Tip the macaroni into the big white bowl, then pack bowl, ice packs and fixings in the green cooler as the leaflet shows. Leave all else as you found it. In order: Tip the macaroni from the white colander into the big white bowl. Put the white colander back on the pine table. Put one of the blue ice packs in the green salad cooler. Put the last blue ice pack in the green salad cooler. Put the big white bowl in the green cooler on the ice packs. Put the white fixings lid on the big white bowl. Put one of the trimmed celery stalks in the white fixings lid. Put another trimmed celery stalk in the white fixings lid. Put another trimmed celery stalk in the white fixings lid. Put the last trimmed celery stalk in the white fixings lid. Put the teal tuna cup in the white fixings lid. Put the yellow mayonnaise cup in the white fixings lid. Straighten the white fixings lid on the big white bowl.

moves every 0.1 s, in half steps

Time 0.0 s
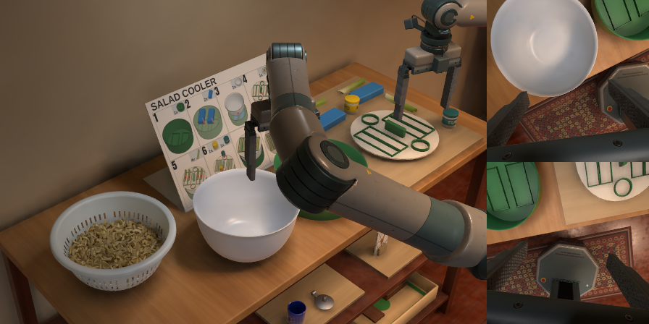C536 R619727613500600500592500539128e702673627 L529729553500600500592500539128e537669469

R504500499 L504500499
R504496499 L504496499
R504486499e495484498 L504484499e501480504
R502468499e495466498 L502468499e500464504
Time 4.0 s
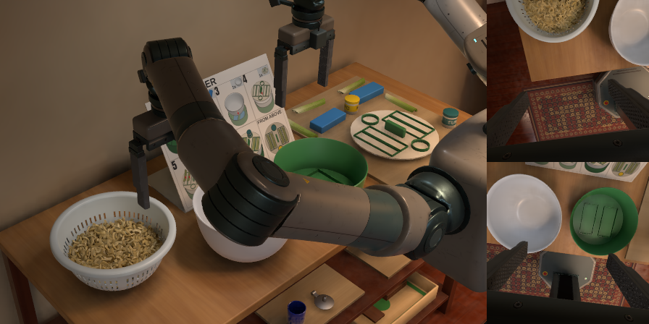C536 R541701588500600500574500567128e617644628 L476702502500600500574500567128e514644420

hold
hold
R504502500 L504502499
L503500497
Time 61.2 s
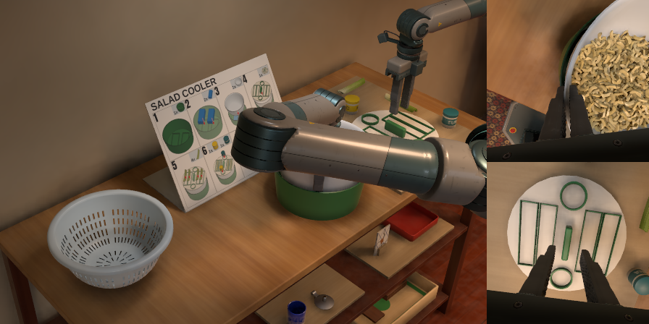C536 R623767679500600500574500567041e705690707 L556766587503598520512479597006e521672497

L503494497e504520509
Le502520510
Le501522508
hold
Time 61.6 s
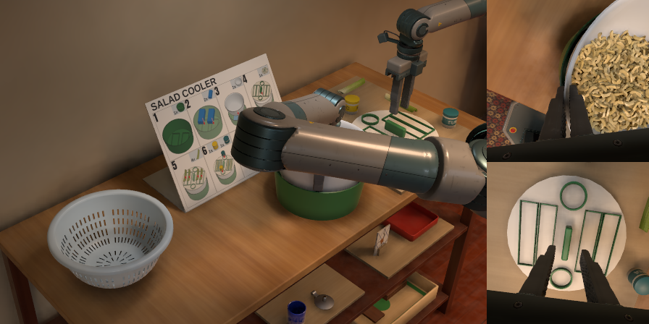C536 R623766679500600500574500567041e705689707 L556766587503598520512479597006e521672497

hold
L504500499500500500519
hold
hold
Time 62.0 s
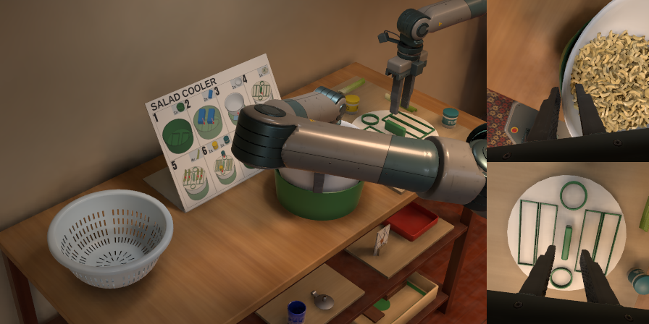C536 R623766679500600500574500567041e705689707 L556765587503598519512481597025e521671499

hold
R500500496 L502500495
L502484493
L502460489
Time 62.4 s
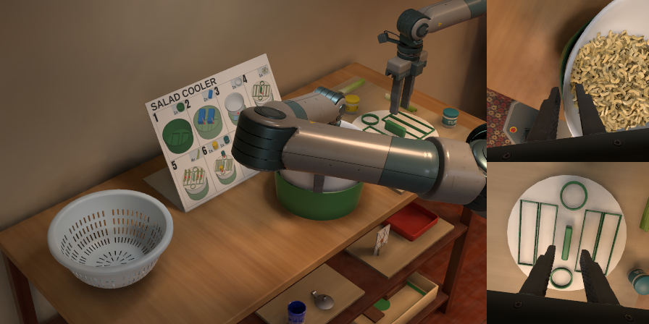C536 R623767679500600500574500567041e705689707 L556764586503598520512479597025e521672497

L500432483
L493412475
L465416464e513476450
L434432454e513490433
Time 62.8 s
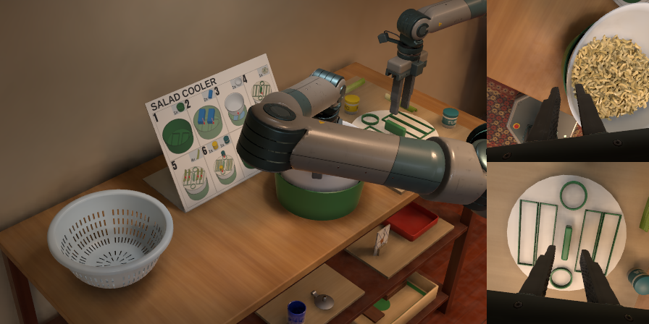C536 R623766679500600500574500567041e705689707 L552750582503598521512479597025e524666489

L399458446
L377476440
L367486437
L365490436e506530453
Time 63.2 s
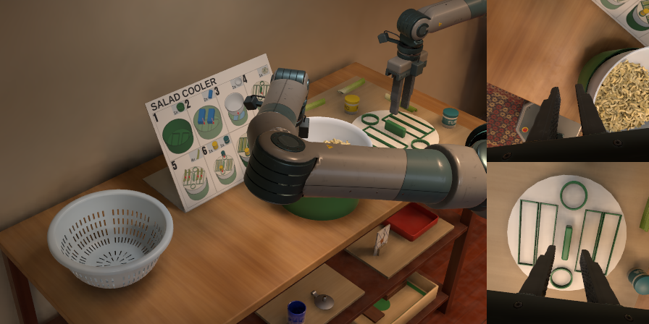C536 R623766679500600500574500567041e705690707 L531745573504598521512479597025e527669472

L370490438
L375490440
L390492447
L406494454
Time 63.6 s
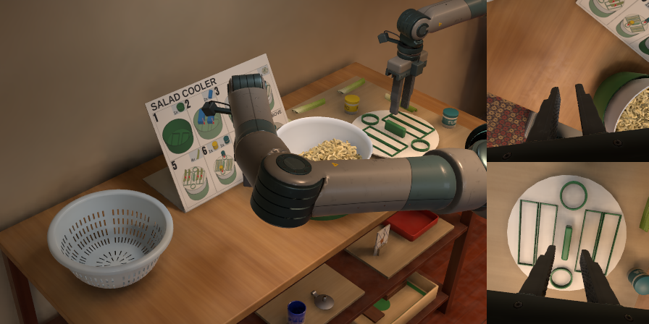C536 R623766679500600500574500567041e706690707 L510743563504598521512479597025e529673463

L426496464
L445496474
L468498482
hold
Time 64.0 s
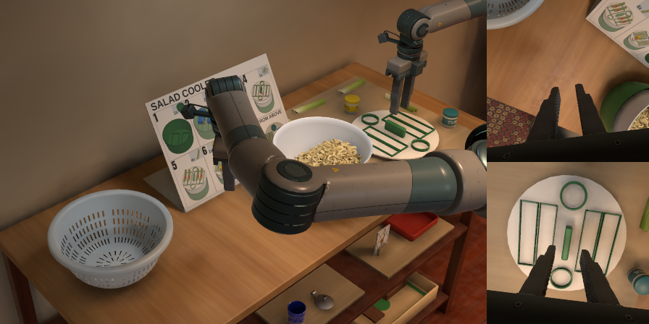C536 R623766679500600500574500567041e706690707 L501743559504598520512479597025e529675461

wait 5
L500502496
hold
hold
R500516496
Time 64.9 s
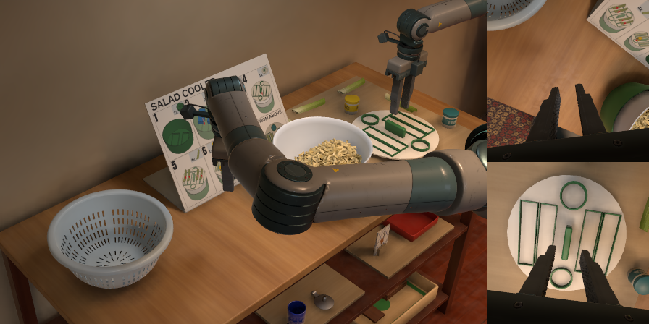C536 R623766679500600500574500567041e705690707 L501743559503598520512479597025e530675461

R499534496
R499554496
R499564496
R500564496
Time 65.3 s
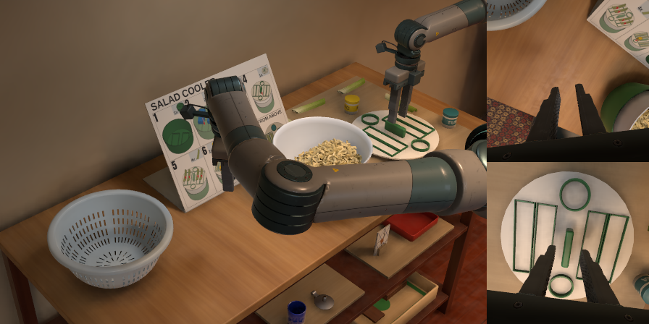C536 R623776679500600500574500567041e704693707 L501743559503598520512480597025e530675461

R500558496
R500546496 L500500496
R500536496
R501522497
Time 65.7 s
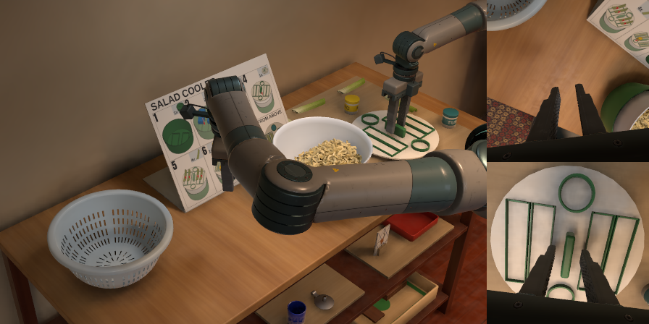C536 R623783679500600500574500567041e703697707 L501743559503598520512480597025e530675461

R501512497501500502460
hold
hold
hold
R500496496
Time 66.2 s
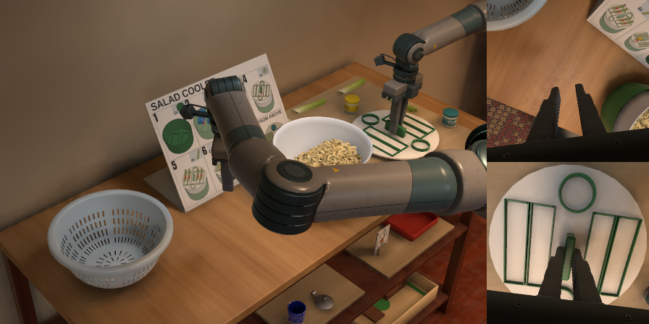C536 R623784679500600500574500567014e704698707 L501743559503598520512479597025e530675461

R500480496
R500456496e477478500 Le486498535
R497424493
R492398486
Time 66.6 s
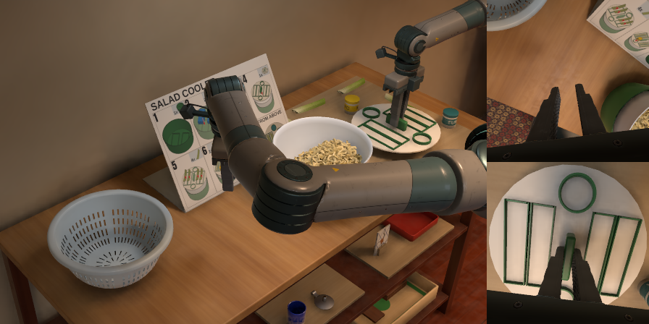C536 R622776679499600500574500567014e704695707 L501743559503598520512480597025e530675461

R476382471
R459378453
R445378439e401436492
R438380432
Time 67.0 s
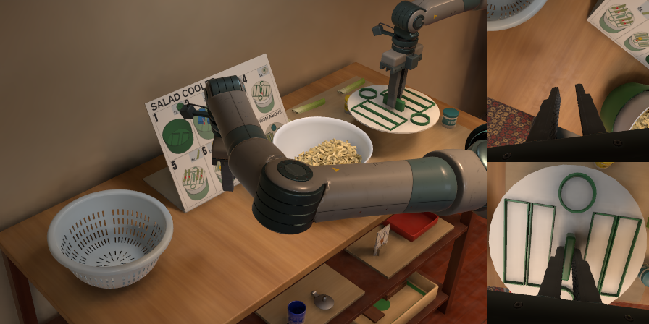C536 R615755672500600500574500567014e697685706 L501742559503598520512480597025e530675461

R431390424
R423404414
R412434403500498500500e354456465
R403462396e344468456
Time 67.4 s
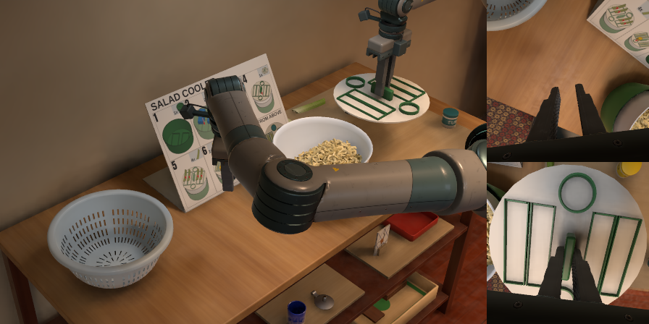C536 R602740657500600500574500567014e678673703 L501743559503598520512480597025e530675461

R396484389e342482449
R396494388e343494440
R396498388e349500433
R398498387e357502426
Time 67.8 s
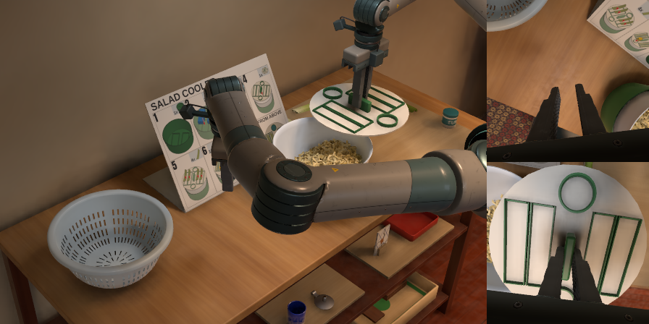C536 R583739638501600501574499568014e653668693 L501743559503598520512480597025e530675461

R401498392e365506420
R405498397e378510420
R417498410e397512426
R428498422
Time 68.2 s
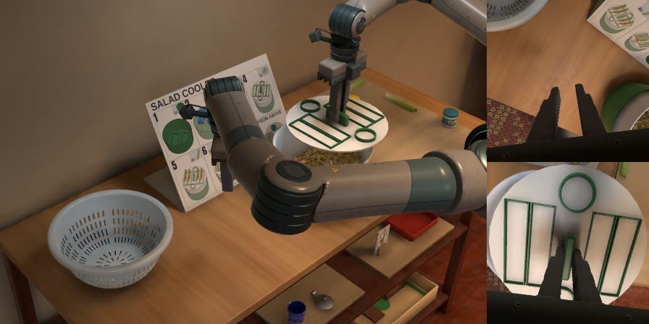C536 R567739621501600501574499568014e632667679 L501743559503598520512479597025e530675461

R443500440
R457500454
R477500472
R491498486
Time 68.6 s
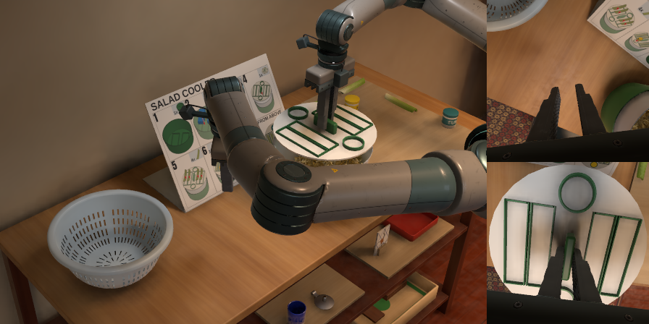C536 R560739614500600501574500568014e624667671 L500743559503598520512479597025e530675461

hold
hold
L504500499
R503502497 Le486512535
R504514499
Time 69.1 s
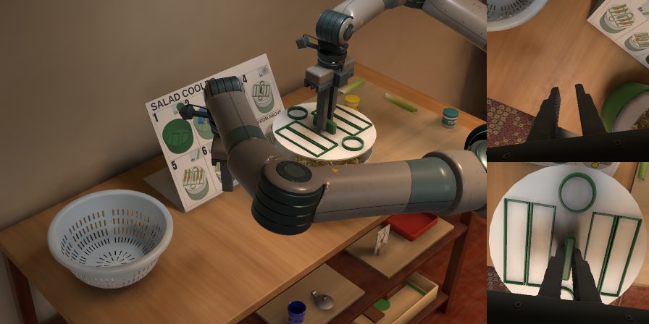C536 R560739614500600500574500568014e623667671 L501743559503598520512479597025e530675461

R502530499
R503538501
R502542499
R504538499
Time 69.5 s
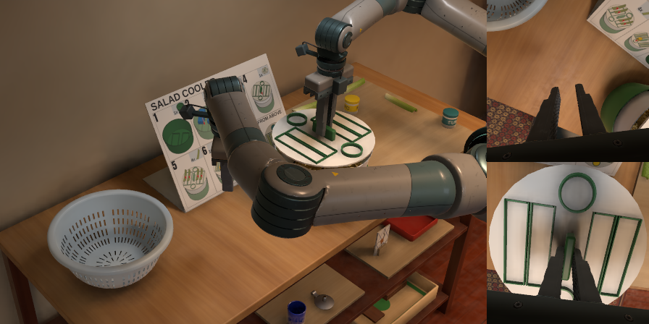C536 R560745614500600500574500568014e623671671 L501743559503598520512479597025e530677461

R503530497
R503518497
R503508497
hold
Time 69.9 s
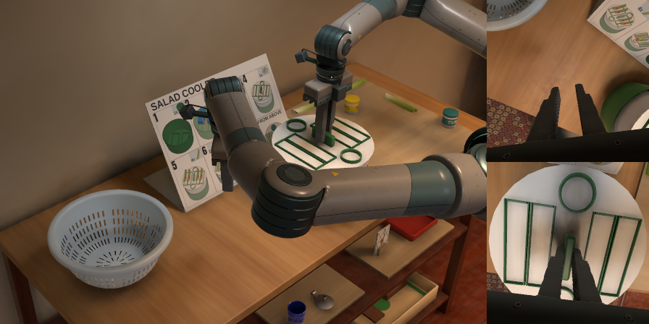C536 R560748614500600500574500568014e623674672 L501743559503598520512479597025e530677461

hold
R504504499500502500518
hold
hold
hold
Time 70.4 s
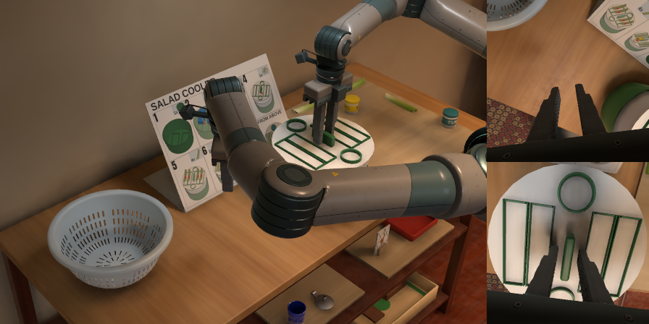C536 R560749614500600500574500567032e623674672 L501743559503598520512479597025e530677461

R503490497
R501472497
R500450506500500500507
R500432523500498500500
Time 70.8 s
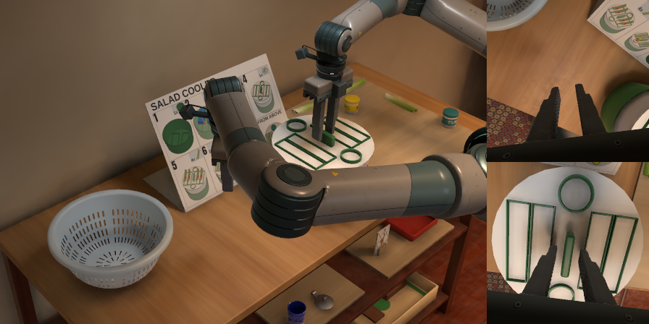C536 R560745614500600500574500567039e623672672 L501743559503598520512479597025e530677461

R498438556
R495460594500498500500
R493490624500498500500
R493510640500496500500e538534545
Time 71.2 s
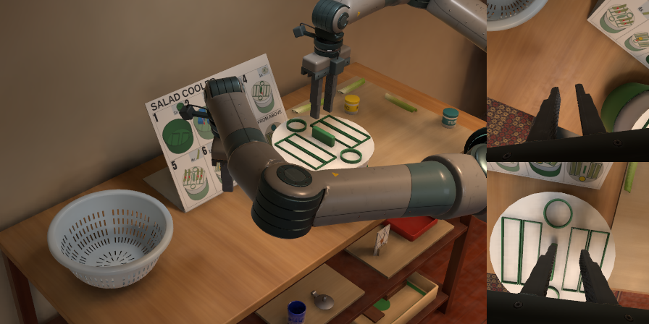C536 R558737628500600500573500568039e630670677 L501743558503598520512479597025e530677461

R493526641
R494536637502496499500
R494550631
R493566624503496501500
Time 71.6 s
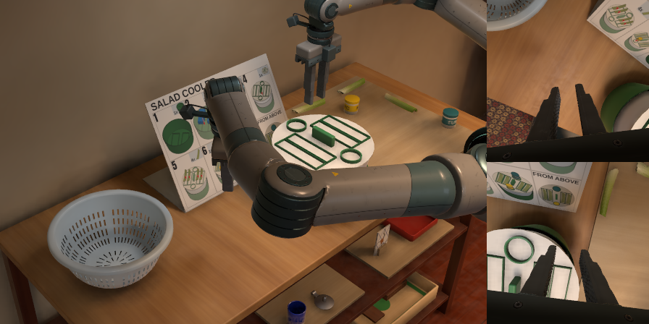C536 R557742653500600500572500570039e638675685 L501743559503598520512479597025e530677461

R496584613
R496598602503496501500
R497604593
R497602582
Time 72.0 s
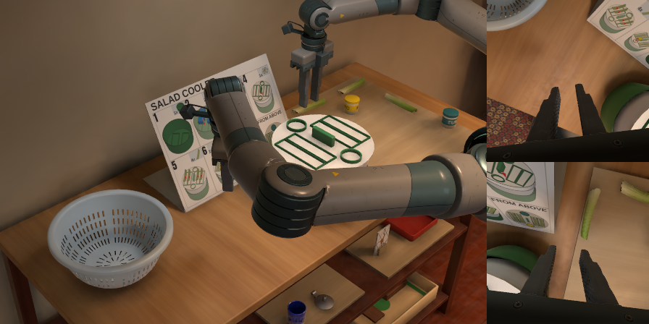C536 R555758672501600500570500571039e641685690 L501743559503598520512479597025e530677461

R498592574501498502500
R498580563
R498564550501498502500
R499550537502498499500
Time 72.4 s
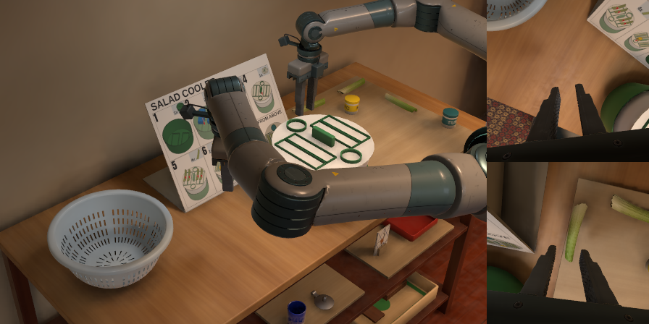C536 R555773684500600499569500572039e642694691 L501743559503598520512479597025e530677461

R500534523
R500518511
hold
hold
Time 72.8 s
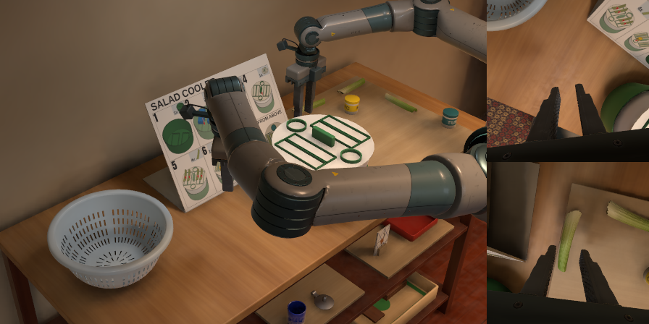C536 R554777688501600500569499573039e642697691 L501743559503598520512479597025e530677461

hold
R497504499501508502500
R494512500501514502500
R494532500501514502500
R496548500e465536475
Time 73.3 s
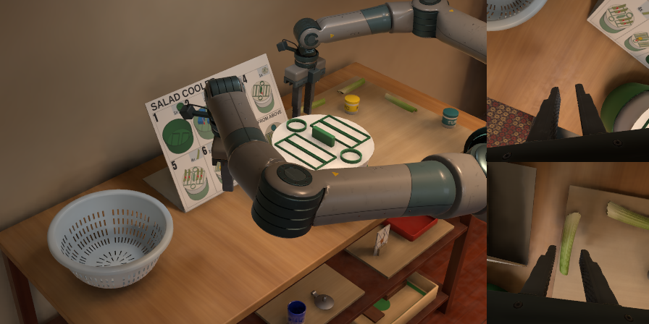C536 R553779688500600500573500568039e641698691 L501743559503598520512479597025e530677461

R499556498
R501550497
R501542497
R503534497
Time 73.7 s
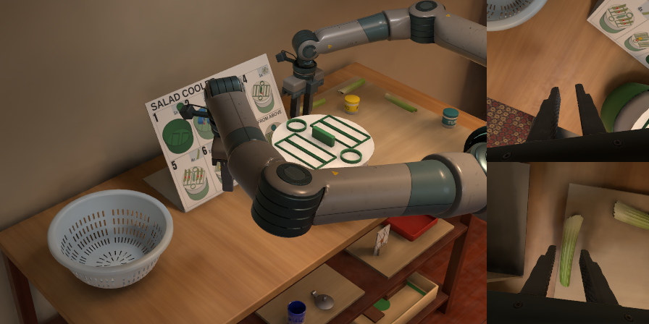C536 R553788688500600500574500568039e640702690 L501743559503598520512479597025e530676461

R503520497
R503510497500502500497
hold
R503500497500500500497
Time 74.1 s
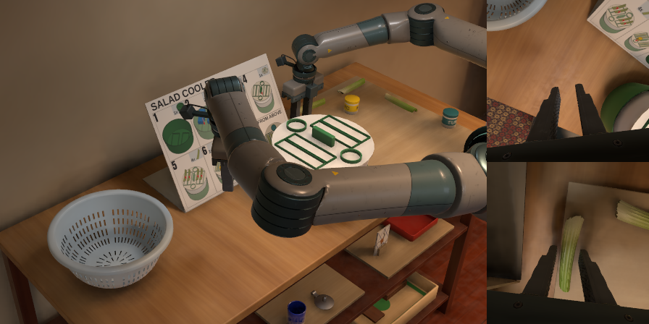C536 R553791688500600500574500567036e640703690 L501743559503598520512479597025e530676461

R503500497
R503500497500500500497
hold
R501500497500500500497
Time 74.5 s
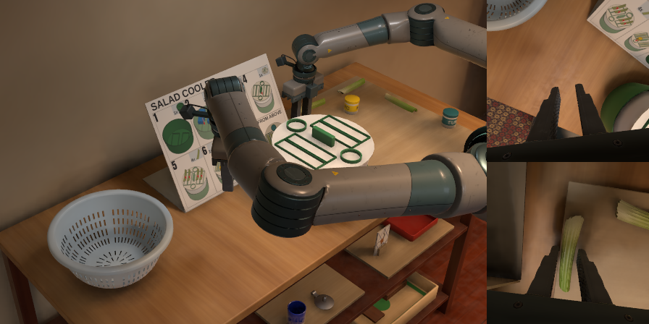C536 R553791688500600500574500567030e640703690 L501743559503598520512479597025e530676461

hold
R503500497501500502497
hold
R504500499500500500497
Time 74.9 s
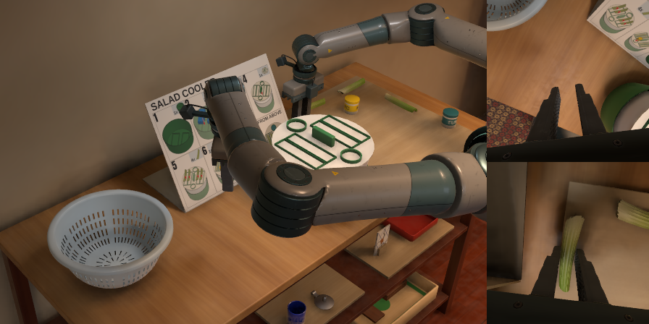C536 R553791688499600500574501567024e640703690 L501743559503598520512479597025e530676461

hold
R501496497
R503478497
R502454495
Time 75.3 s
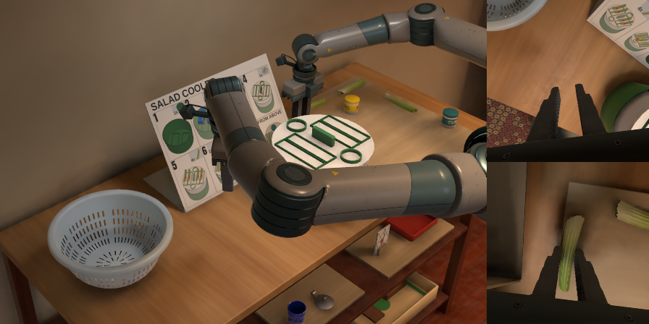C536 R553790688500600500574500567022e640703690 L501743559503598520512479597025e530676461

R503420490
R501396480
R498380456
R495376429
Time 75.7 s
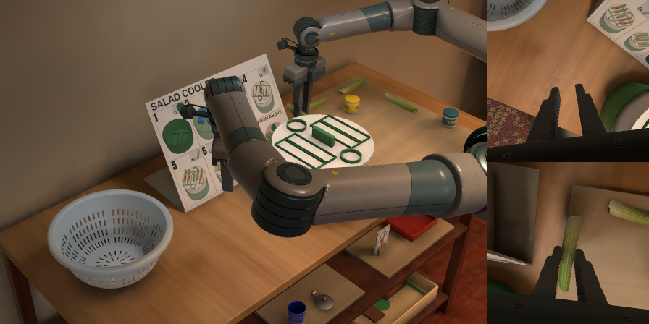C536 R552774685499600500574501567022e641694691 L501743559503598520512479597025e530676461

R493374408
R492376400
R491384392500498500500
R490396382e442448447
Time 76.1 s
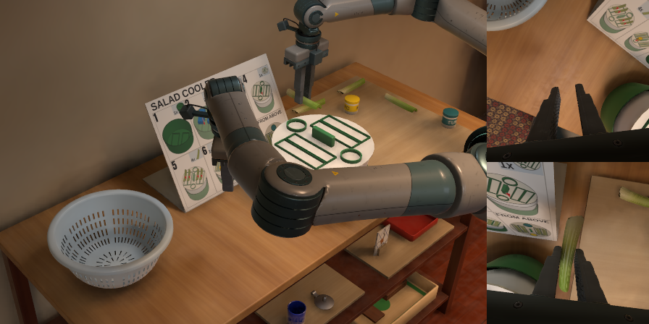C536 R551752669499600500574501567022e638682687 L501743559503598520512479597025e530676461

R489418369
R488438355
R487458347
R486470343
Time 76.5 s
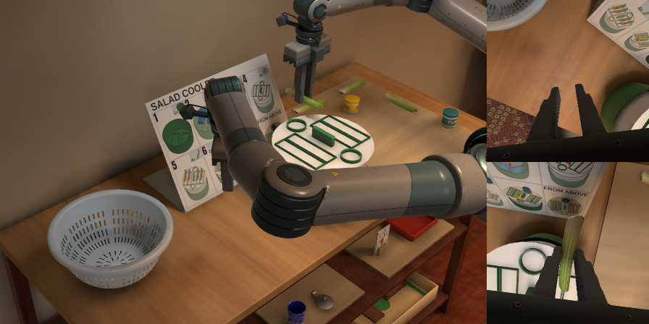C536 R548740646499600501574500568022e630673679 L501743559503598520512479597025e530677461

R487484340
R488492342500498500500
R487498347
R489504357e430508415
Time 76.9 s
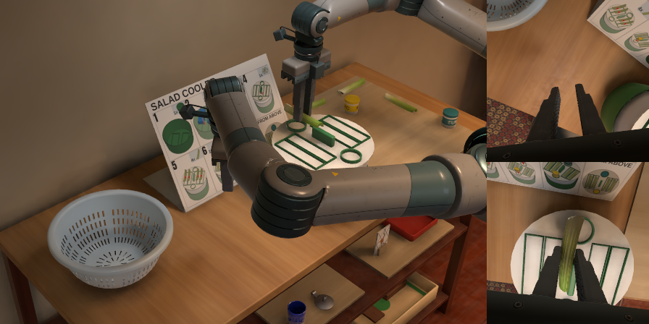C536 R546738619499600501573500568022e618670666 L501743559503598520512479597025e530677461

R491516379e440516426
R494526406e453524443
R496536439
R499538464
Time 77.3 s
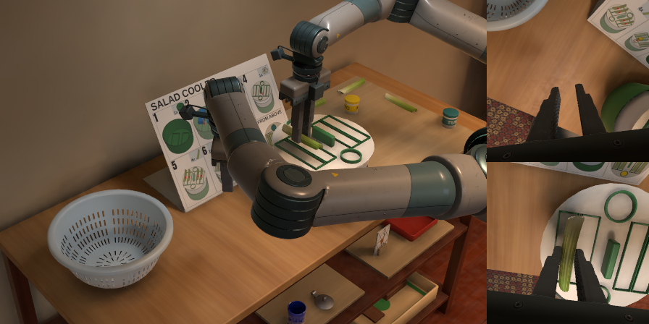C536 R544741601499600501573500568022e611671655 L501743558503598520512479597025e530677461

R503528484
hold
hold
hold
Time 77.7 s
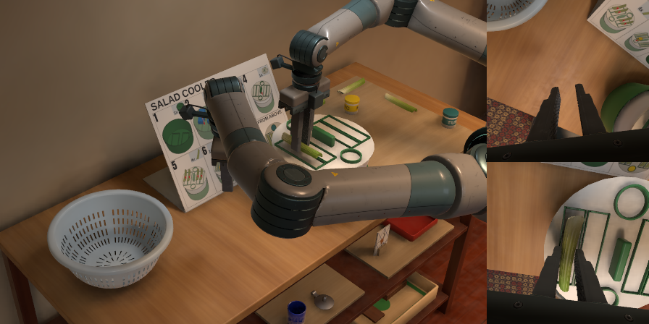C536 R544745599499600501573500568022e609672654 L501743559503598520512479597025e530677461

hold
R502500499
R502506499500498500500 Le486512535
R500514500
R502522499
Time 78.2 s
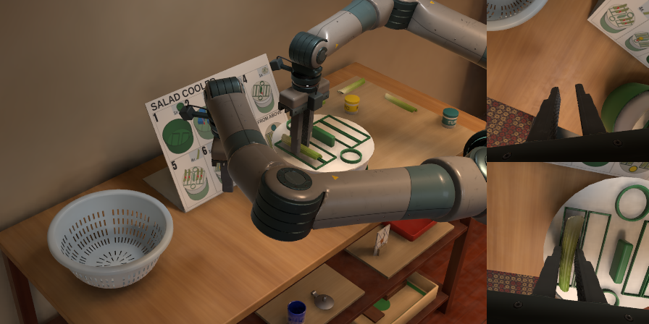C536 R544746599499600501572500569022e609674654 L501743558503598520512479597025e530678461

R502522499500498500500
R504520499
hold
hold
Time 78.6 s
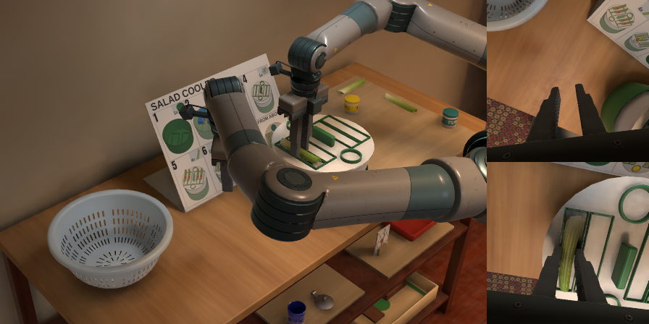C536 R543749599500600501572500570022e609676654 L501743559503598520512479597025e530678461

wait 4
R504502500
hold
hold
hold
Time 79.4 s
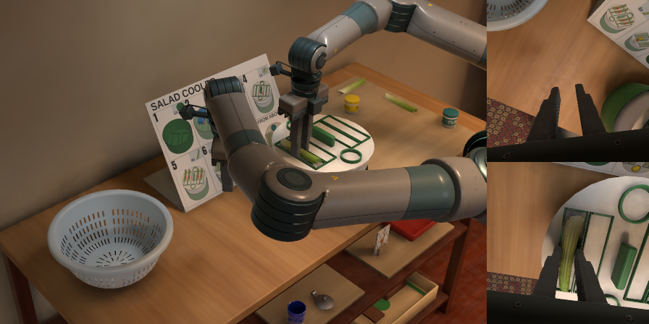C536 R544749599499600501572500570022e609676655 L501743559503598520512479597025e530678461

R504500499500500500508
hold
hold
hold
